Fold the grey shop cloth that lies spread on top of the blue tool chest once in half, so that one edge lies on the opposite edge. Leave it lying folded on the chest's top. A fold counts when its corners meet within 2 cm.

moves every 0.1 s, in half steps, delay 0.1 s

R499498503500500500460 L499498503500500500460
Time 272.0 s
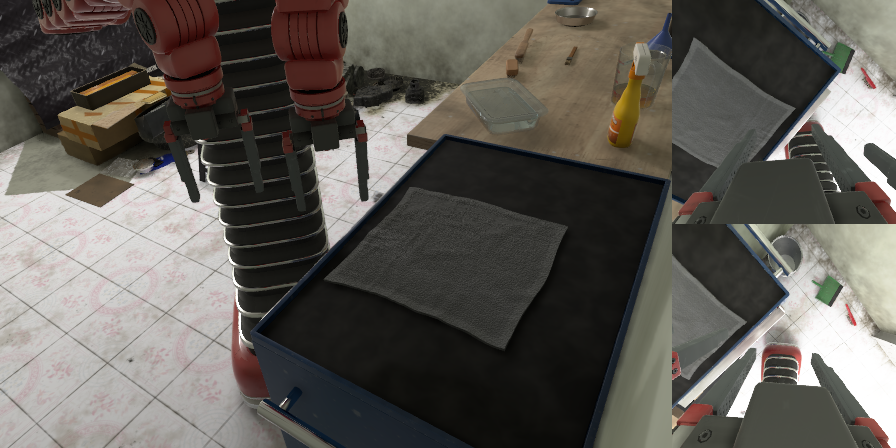C538 R450596397500600500401500487080e415529433 L487604398500600500401500487080e496536447

R506506504499496498460 L508504494497498499460
R515518504497488499460 L523512479490496498460
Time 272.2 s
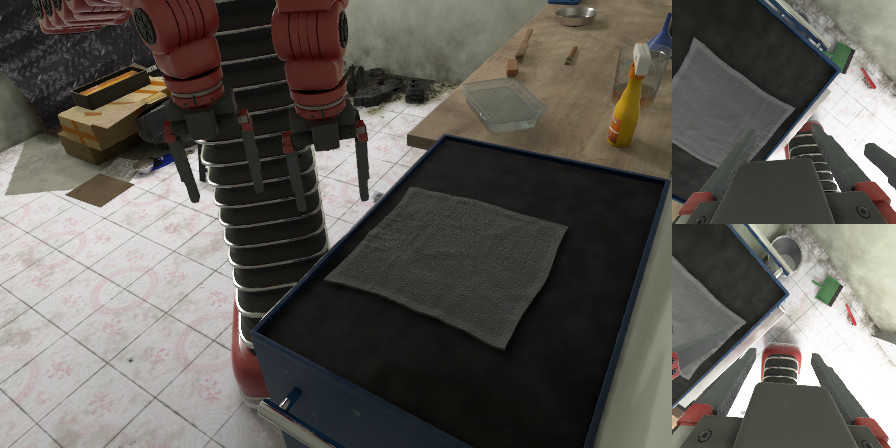C538 R450596397500600500401500487073e415529433 L487604398500600500401500487080e496536447

R530536503495476498462 L546524459482492496460
R547550501494466496500 L570536440474488493473e525528496
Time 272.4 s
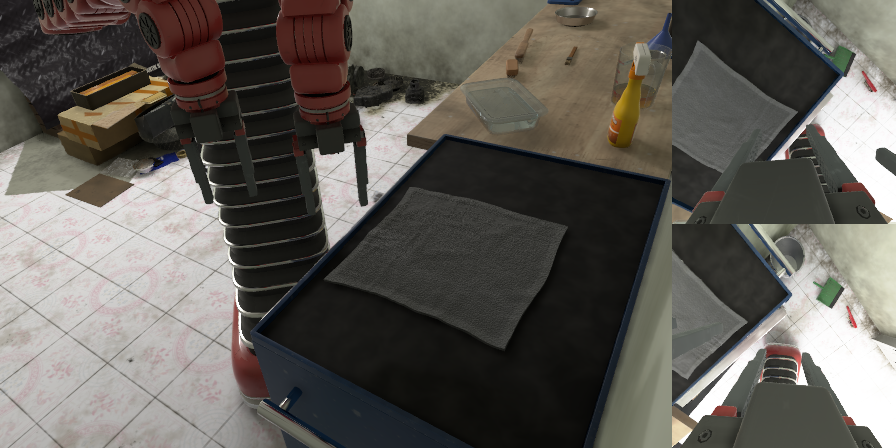C538 R451598397500600499401500483044e416529433 L489605395501600497401500485057e496536447

R560562499493458495500 L591544432470484490500
R567568500490454494500 L599548430468482489500
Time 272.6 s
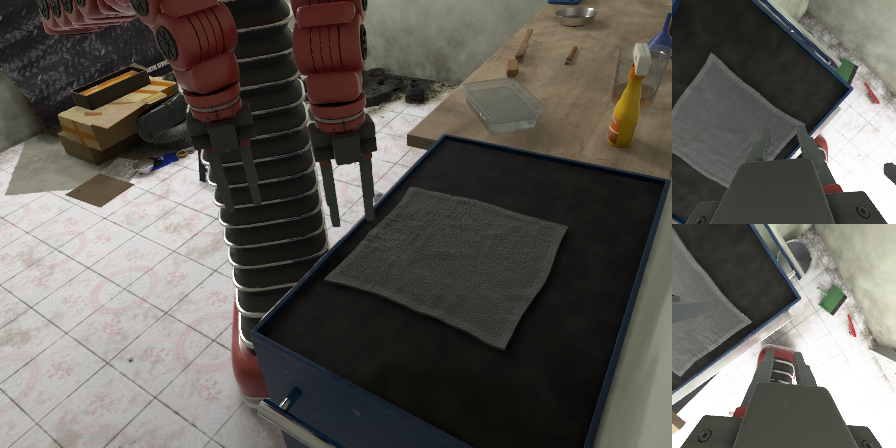C538 R455603397501600498404501472028e418531434 L495609390503599490402501482037e498537447

R572570501490450494500 L603548428463482489500
R571572502488450495500e549556509 L603548430461482489500e538540503
